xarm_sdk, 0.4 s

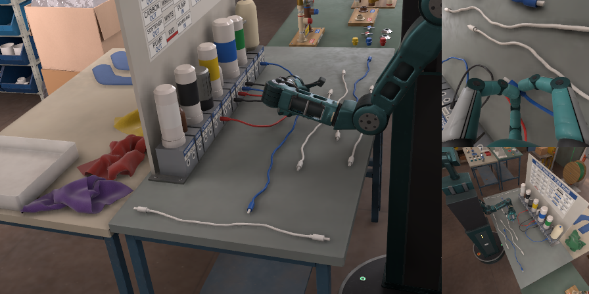R -114 -393 40, -56 7 -82, 82 -9 -57, 4, tips 0 -2 126, 13 7 136, -13 7 136. Base. Camera 1404 15 850, -79 -36 -50, -35 93 -12
arm.set_servo_cartesian([-114.4, -393.2, 40.5, -145.5, -0.1, 83.4])
arm.set_gripper_position(24)
arm.move_thumb(0.0, -2.1, 125.9)
arm.move_index(12.5, 7.2, 135.9)
arm.move_middle(-12.6, 7.3, 135.9)
base.move(0.0, 0.0, 0.0)

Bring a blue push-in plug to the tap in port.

arm.set_servo_cartesian([-114.4, -393.2, 61.4, -145.3, -0.2, 83.4])
arm.set_gripper_position(0)
arm.move_thumb(0.0, -6.4, 130.5)
arm.move_index(-0.4, 0.3, 125.1)
arm.move_middle(0.4, 0.3, 125.1)
base.move(0.1, 0.0, 0.0)
